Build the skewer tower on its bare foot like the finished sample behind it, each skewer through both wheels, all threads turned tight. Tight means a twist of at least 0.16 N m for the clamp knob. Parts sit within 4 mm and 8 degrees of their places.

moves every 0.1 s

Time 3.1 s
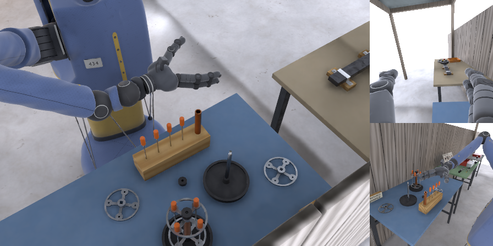C553 R507717475580507560558516421152t500408677i515590678m485590678e344654412

R501499502
B497503500
B488512500
B477523500
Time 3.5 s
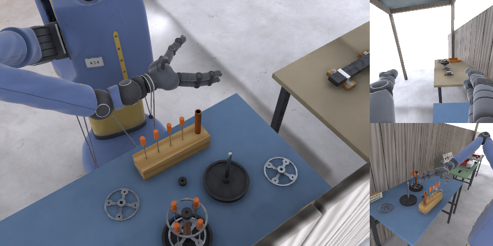C553 R507717476580506560558517421152t500408677i515590678m485590678e346654415

B468533500
B463538501
B462539501
R499500498 B465535500
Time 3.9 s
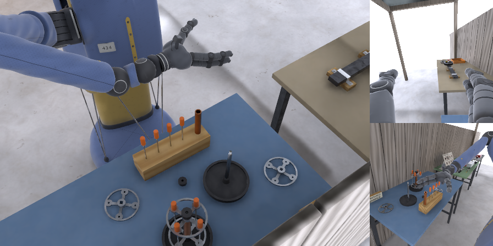C553 R519717500580507560559516421152t500408677i515590678m485590678e355654434

B472528500
B483518500
hold
hold
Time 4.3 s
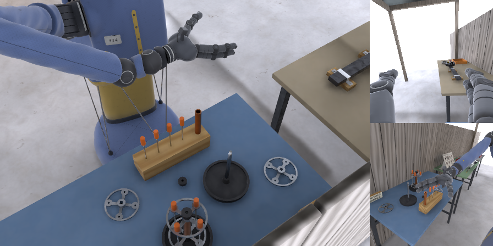C553 R522717507580507560558517421152t500408677i515590678m485590678e359655444

hold
hold
hold
hold
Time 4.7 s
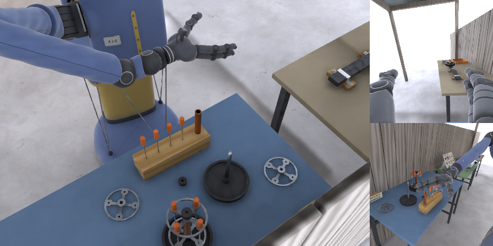C553 R522717507580507560559516421152t500408677i515590678m485590678e360654444

hold
hold
R495501494504503504500t500506500i500494500m500494500e484511493
R489503486509506509500t500512500i500488500m500488500e469519490
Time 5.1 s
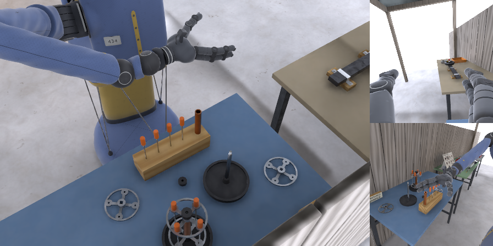C553 R521718505581508558555522420152t500412677i515586679m485586679e357656443

R482505477514508514500t500511500i500489500m500489500e457522492
R479506472517510517500t500510499i500490499m500490499e451523495
R478506469518511519500t500507499i500490499m500490499e450516501
R477506469518511519500t500506500i500489500m500489500e451515504
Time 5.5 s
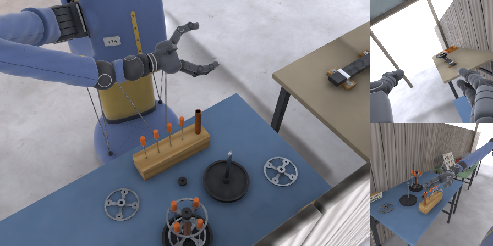C553 R511720492586514549534554423124t500425676i515572678m485572678e338664442

R477507468518512519500t500506500i500488500m500488500e452517505
R477507467519512519500t500507500i500488500m500488500
R477506467519512519500t500508500i500488500m500488500
R478506468519513519500t500508500i500488500m500488500
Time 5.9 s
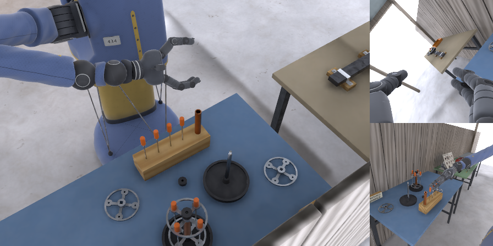C553 R501724477589525539504580439102t500433677i515558678m485558678e320669445

R478506468519514518500t500508500i500488500m500488500e464513510
R477506468519515516500t500509500i500488500m500488500e465516509
R476507467519515515500t500509500i500488500m500488500
R477506468519516514500t500510500i500488500m500488500
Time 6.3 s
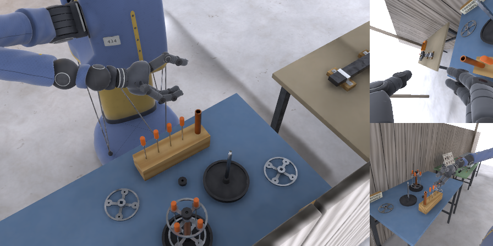C553 R490727462589536528474591468078t500443677i515543678m485543678e307673450

R478506468519517514500t500509500i500488500m500488500
R478506468519518513500t500511500i500488500m500488500
R478506467519519512500t500512500i500495500m500495500e477514508
R478507468519519512500t500512500i500495500m500495500e479514507
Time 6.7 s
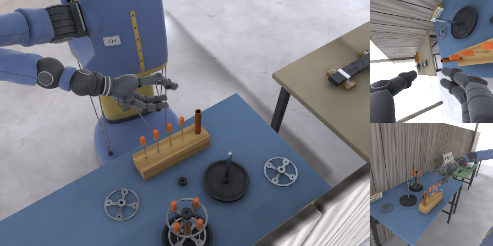C553 R480731447588545516454589505053t500457677i515532678m485532678e297677455

R477507467518519512500t500512500i500496500m500496500e482507509
R478506468518520511500t500508500i500499500m500499500e486502510
R478506468518521510500t500505499i500495499m500495499e487501510
R478506468518521509500t500503500i500499500m500499500e488501509
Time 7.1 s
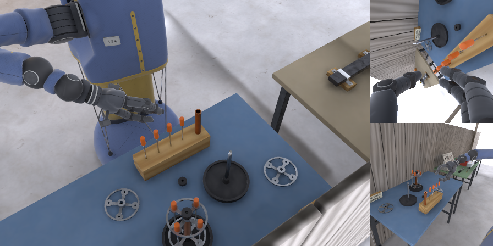C553 R471734435585553506449577538041t500466677i515529678m485529678e291679458

R478506468518522507500t500504499i500497499m500497499e489502508
R478506468517523506500t500510498i500493499m500494499e490502507
R478506468516523506500t500501500i500499500m500499500e490504505
R478507467516523505500t500505499i500497499m500497499e491514499
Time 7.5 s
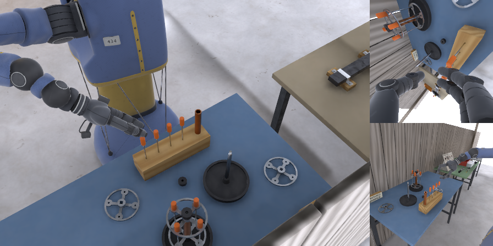C553 R459737418579561493464556575030t500472676i515525677m485525677e287680461

R478507467516524504500t500497501i500504501m500504501e492516498
R478507468516525503500t500498501e494509500
R479506469515525503500i500504501e497502501
R479507469515525503500e500499501
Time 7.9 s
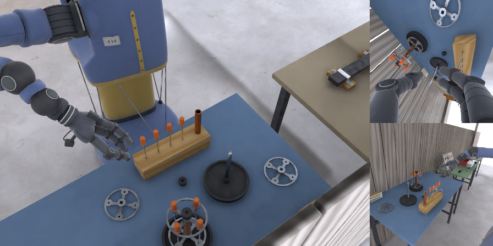C553 R449741403572567481493534594035t500470676i515528678m485528678e284683461

R481510472514526502500e502499500
R483513474514526501500e503499498
R486518479513526500500
R489523483513526500500
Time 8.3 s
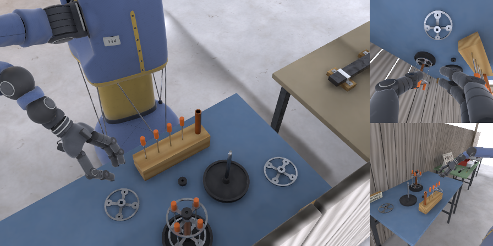C553 R442747393564571472525516596036t500470677i515528678m485528678e286683460

R492527488512526499500
R495530492511527498500e509502491
R498535497510527497500e511502489
R500538500509528496500e513502487
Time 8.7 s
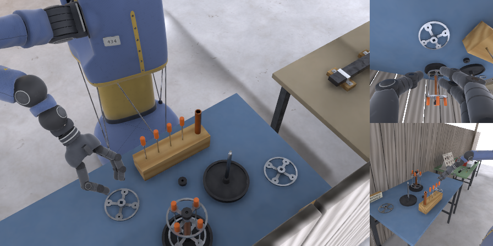C553 R439763388552575460564496577036t500470677i515528678m485528678e290684456

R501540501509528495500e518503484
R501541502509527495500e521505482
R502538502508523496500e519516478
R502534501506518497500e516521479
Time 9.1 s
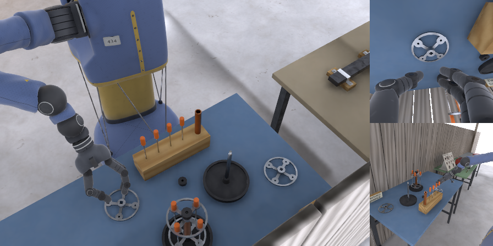C553 R439780388542578452586483547036t500470677i515528678m485528678e298686448

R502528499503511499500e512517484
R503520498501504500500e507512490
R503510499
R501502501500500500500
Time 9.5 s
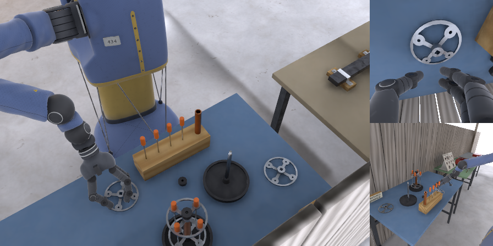C553 R440788387539578451589481541036t500470677i515528678m485528678e303691443

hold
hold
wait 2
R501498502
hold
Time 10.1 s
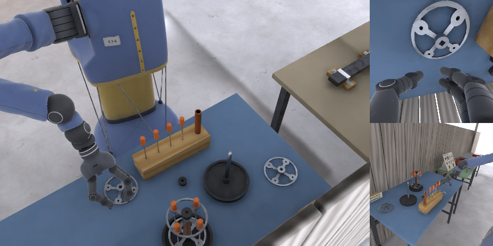C553 R440788387539578451589481541036t500470677i515528678m485528678e303691443

R501497502
hold
hold
R501499501
R501500506
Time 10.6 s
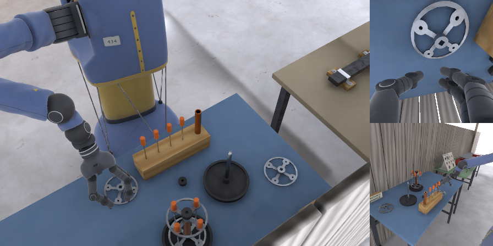C553 R440788387539578451589481541036t500470677i515528678m485528678e303690443

R500502516
R499503525
R498505531e498500502
R499505530501499501500e498498502
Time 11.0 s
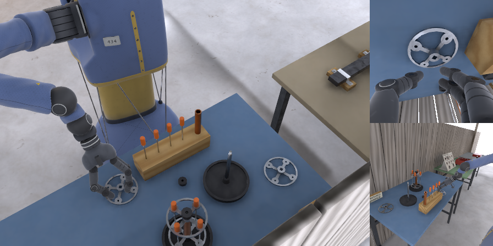C553 R439790398539578451589481541036t500470677i515528678m485528678e302690444

R500504524e499500501
R500502516e498502500
Re498503500
hold
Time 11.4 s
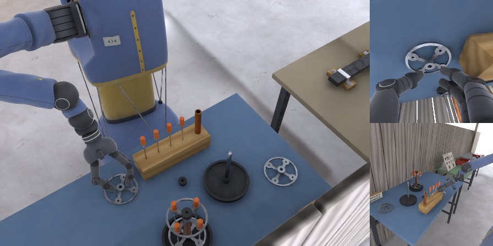C553 R439791403539579452589481542036t500470677i515528678m485528678e303689444

hold
R500504501
R500509502
R500511501
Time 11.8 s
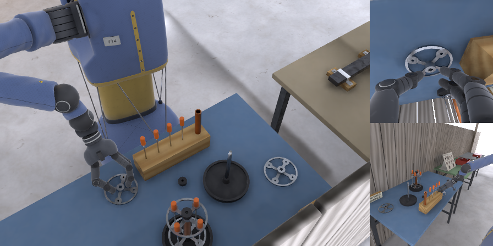C553 R439794403539579452589481542036t500470677i515528678m485528678e303691443

R500510501
R500509501
R500508502e498506499
R501506502t500503500i500496500m500496500
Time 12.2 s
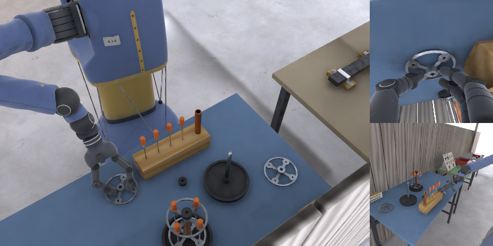C553 R439797403538579452589482542034t500472676i515528678m485528678e303692442

Rt500503501i500495500m500495500
hold
Rt500503501i500495500m500495500
Rt500504500i500495500m500495500
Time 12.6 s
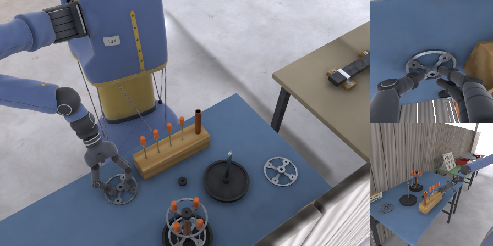C553 R438797403538579451589483542028t500473676i515524678m485523678e304692442

Ri500495500m500495500
Rt500505500i500495500m500495500
Rt500499500i500495500m500495500
Ri500499500m500495500
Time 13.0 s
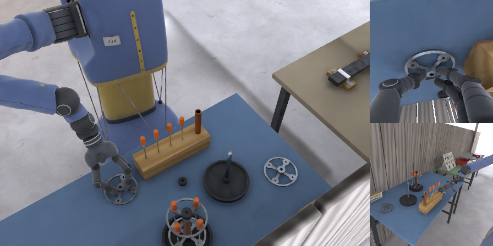C553 R439797403539579452589481542021t500476676i515522678m485517678e303692442

Rm500495500
Rm500495500
Rm500495500
Rt500498501i500501500m500495500
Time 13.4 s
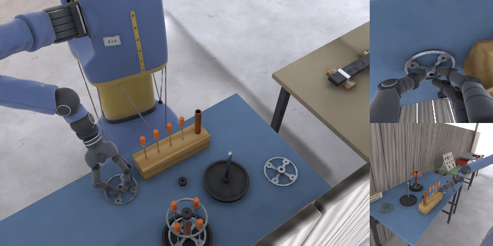C553 R439797403539579452589481542018t500476676i515522678m485511678e303692442

Rm500495500
Rt500501500i500499500m500499499
Rt500503499i500496499m500498498
R501503502t500506499i500494499m500497498
R501495502
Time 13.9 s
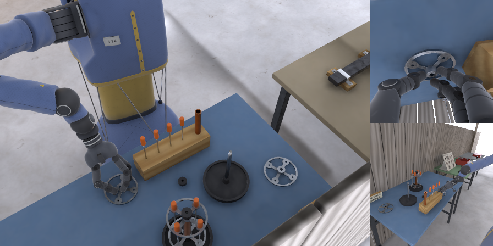C553 R439797403539579452589481542016t500476675i515522677m485508677e303692442

R500486502
R501479501t500503499i500493499
R501478502t500501500i500495499m500501501
R501486501
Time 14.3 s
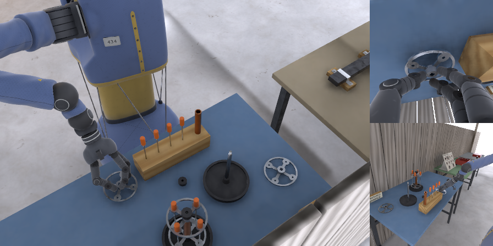C553 R439792403539579452589481542013t500478676i515522678m485505676e302690444

Rt500502499e497498502
Rt500504499i500495499m500499500
Rt500505498i500494498
R500496502t500506498i500493498m500498499
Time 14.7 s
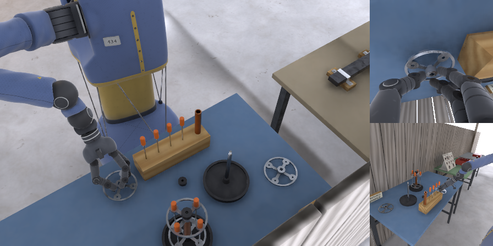C553 R439790403539579452589481542014t500477676i515522678m485506677e302688444

R500485502500499500500m500498499
R500473501500497500500t500506498i500492497m500498499
R500459501500495500500e485491515
R501450501501493500500e484487518
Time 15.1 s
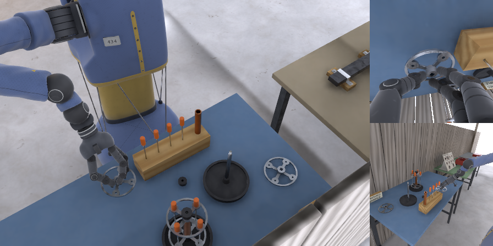C553 R439780403541579454587481545012t500478676i515521678m485504676e299686448

R502445501501492501500e485486518
R502445500501493501500e488487516
R506449500501493501500e493488512
R510453501500493500500e498488509
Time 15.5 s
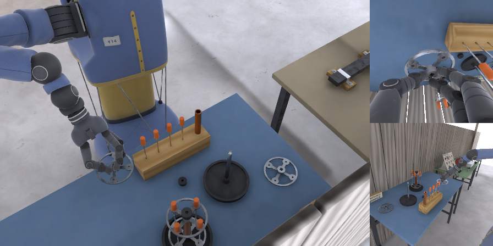C553 R440757403545580460582481554012t500478676i515521678m485504676e295678455

R516459502500492500500e505487505
R522464502500492500500e511487501
R529470502500493500500e517487496
R534477503500493500500e522488493
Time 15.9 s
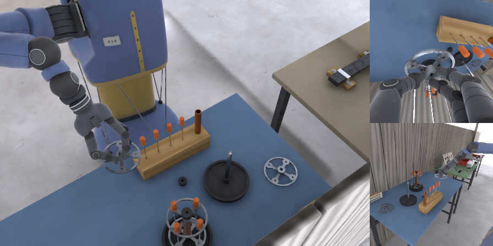C553 R449742403549580465575481563012t500478676i515521678m485504676e300671456

R540483503500492500500e527489489
R545488503500493499500e531491487
R550493504500493499500e536492484
R553496505500492499500e539494483
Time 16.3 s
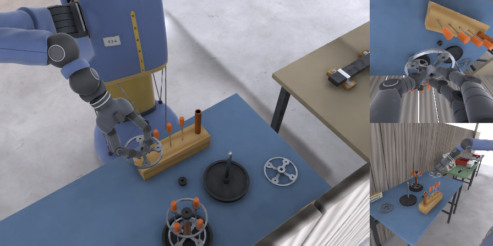C553 R468737404552580471568481571012t500478676i515521678m485504676e315665450

R555498505500492499500e541496483
R555498504500493498500e542498484
R555498504499493498500e543499485
R555498504499493499500e544499486
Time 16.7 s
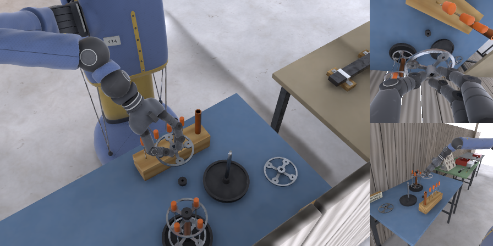C553 R488737405555580477561480577012t500478676i515521678m485504676e335662444

R555499505500493499500e545501487
R555498505500492499500e545502488
R555498504499492498500e545503490
R554498504499493498500e545504491
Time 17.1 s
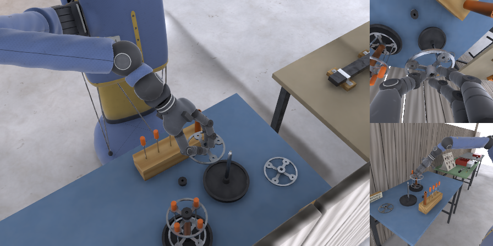C553 R515737407559579484550480584012t500478676i515521678m485504676e356661439

R548501504500494499500e541507492
R540504504500495499500e535508493
R524510503499497499500
R510513501
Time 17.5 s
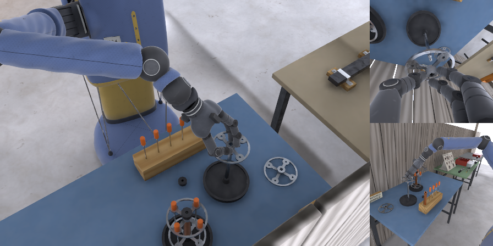C553 R532740408560579489544480588012t500478676i515521678m485504676e371663437

R502509501
R500503502500500499500
hold
hold
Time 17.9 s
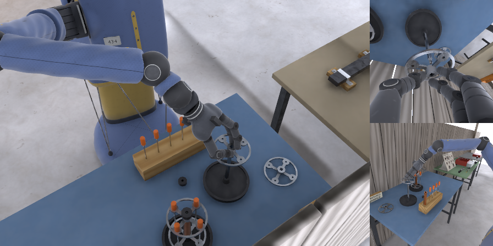C553 R532742408561578489543479588012t500478676i515521678m485504676e371665436

hold
R500500501500502500500
R500500502500505500500
R500500503500506500500
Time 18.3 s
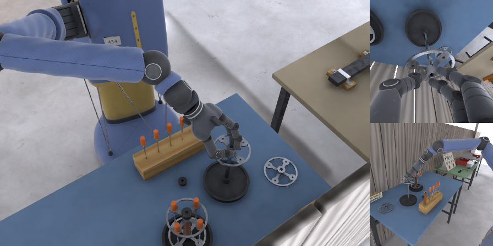C553 R532743408560578486547479586012t500478676i515521678m485504676e371665436

R500500503500506500500
R500501502500506500500
R500501502500506500500
R500500503501505500500
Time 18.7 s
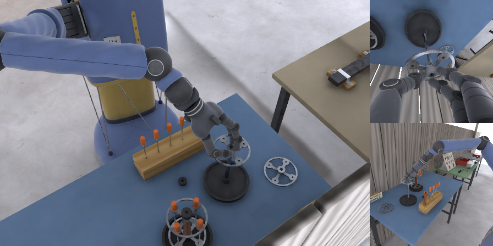C553 R532744408559578481554479581012t500478676i515521678m485504676e372664436

R500500503501505500500
R501500502500506500500
R501500502500506501500e506496502
R500500502500506501500
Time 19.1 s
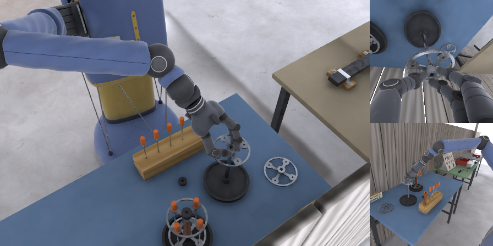C553 R532744408557579477561478576012t500478676i515521678m485504676e373663437

R500501502500506500500
R500502502
R500503502
R500504502
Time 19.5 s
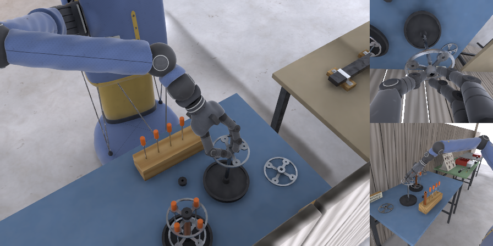C553 R532746409556579475564478574012t500478676i515521678m485504676e374663437

R501504502
R501504502
R501504502
R501504501
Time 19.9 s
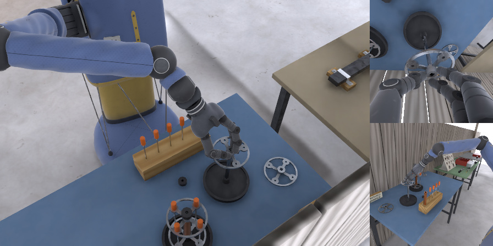C553 R532748409556579475564478574012t500478676i515521678m485504676e375664436

R501504501
R500504501
R500504502e501502499
R501504502
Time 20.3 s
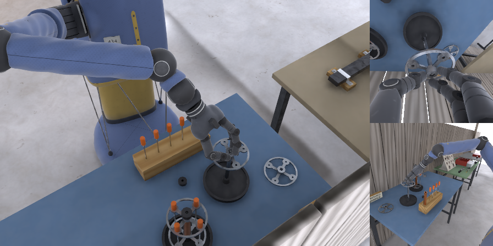C553 R532750409556579475564478574012t500478676i515522678m485504676e375665436

R501504502
R501499501
hold
R501498501
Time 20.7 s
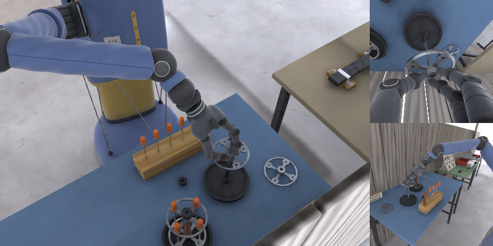C553 R532750409556579475564478574012t500478675i515522678m485504676e375665436

hold
hold
hold
R501492502
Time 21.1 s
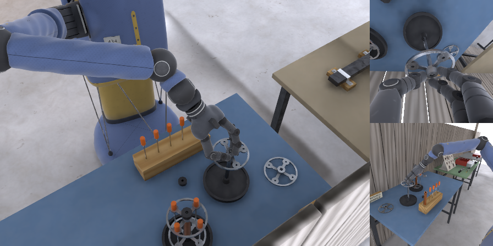C553 R532750409556579475564478574012t500478676i515522678m485504676e375665436

R501486502
R500483502
R500485502
R500490501
